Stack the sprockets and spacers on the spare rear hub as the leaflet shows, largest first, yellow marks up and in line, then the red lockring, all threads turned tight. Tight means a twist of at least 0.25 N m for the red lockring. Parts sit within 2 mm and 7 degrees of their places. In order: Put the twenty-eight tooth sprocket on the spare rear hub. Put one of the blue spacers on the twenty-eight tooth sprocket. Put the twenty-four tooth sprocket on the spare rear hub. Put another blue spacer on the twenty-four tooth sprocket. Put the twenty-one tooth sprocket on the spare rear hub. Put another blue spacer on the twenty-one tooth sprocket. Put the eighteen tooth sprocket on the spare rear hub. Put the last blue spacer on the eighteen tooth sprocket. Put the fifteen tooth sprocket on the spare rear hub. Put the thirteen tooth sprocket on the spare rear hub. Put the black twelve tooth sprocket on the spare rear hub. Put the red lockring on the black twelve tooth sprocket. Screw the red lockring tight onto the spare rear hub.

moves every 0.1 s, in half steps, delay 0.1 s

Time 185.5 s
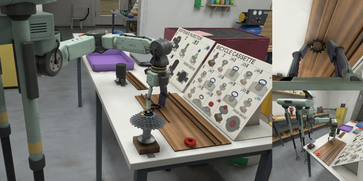C522 R528622518499600500583500555063e457568573

hold
R500500500500500500500
hold
hold
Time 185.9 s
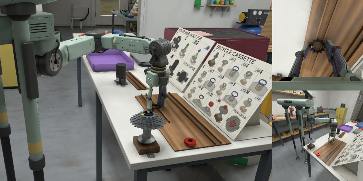C522 R528622518500600500583500555051e456569573

hold
hold
R500500500500500500492
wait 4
R500490500e500488500
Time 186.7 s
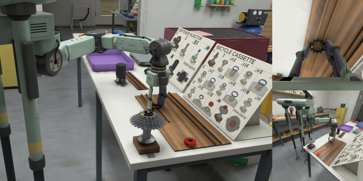C522 R528622518500600500583500555050e457569573

R500476497e503480497
R498456489500502500500e505472496
R495442473500506500500
R491436450500508500500
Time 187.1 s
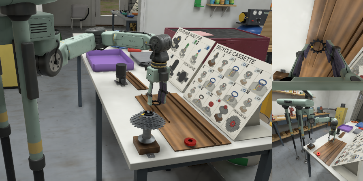C522 R528615517500600500584500554050e457565573

R487436427500508500500
R485440412500510500500
R484442408498510501500e549460462
R482444407498510501500e550460459
